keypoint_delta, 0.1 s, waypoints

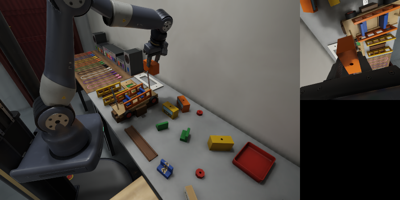R 7 324 728, -18 94 29, -81 3 -58, 39. Base. Camera 594, -1 62 79, 100 2 0

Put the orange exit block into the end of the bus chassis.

R504508502484502491500498501 B500500500
